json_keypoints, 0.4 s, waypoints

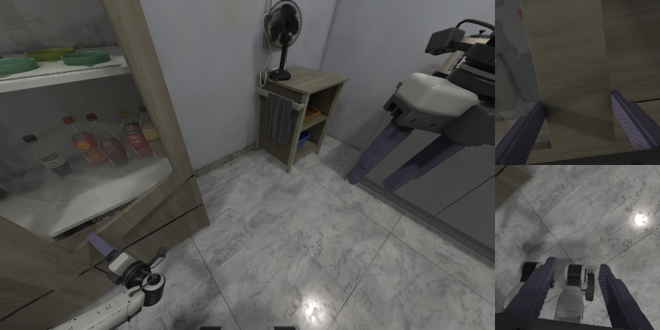R 357 -231 1001, 8 15 -98, -13 -98 -16, 60. L 382 498 645, 49 87 -1, 0 -1 -100, 90. Base. Head 0 43. Camera 153 0 1228, 73 0 -68, 0 -100 0
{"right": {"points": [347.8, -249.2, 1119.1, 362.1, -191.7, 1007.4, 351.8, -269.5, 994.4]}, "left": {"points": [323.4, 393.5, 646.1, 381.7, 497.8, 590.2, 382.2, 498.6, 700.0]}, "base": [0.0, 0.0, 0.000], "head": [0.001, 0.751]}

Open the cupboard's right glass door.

{"right": {"points": [347.6, -249.5, 1119.1, 362.0, -192.0, 1007.4, 351.7, -269.8, 994.3]}, "left": {"points": [324.3, 393.6, 646.5, 384.0, 498.0, 586.1, 383.4, 497.7, 707.8]}}
